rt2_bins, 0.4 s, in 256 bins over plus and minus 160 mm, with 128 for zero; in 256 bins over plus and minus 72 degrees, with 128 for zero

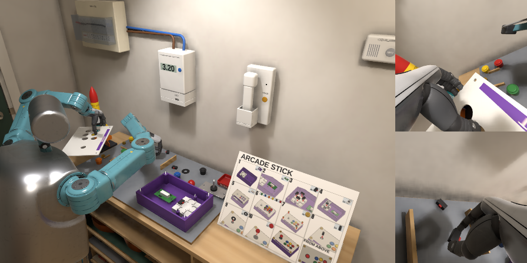R 644 -34 54, 0 0 -100, 66 -75 0, 12, tips 15 28 124, 15 66 126, 7 44 65. L 502 211 184, 3 2 -100, -88 -47 -4, 65, tips 15 -6 125, 22 -88 125, 4 -85 125. Base. Camera -237 -981 842, 71 53 -46, 60 -80 -1

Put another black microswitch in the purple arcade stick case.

0 97 62 146 128 128 112 255 128 128 128 128 128 128 128 129 127 128 128 128 128 128 128 122 128 128 128 128 128 128 128 128 128 128 128 128
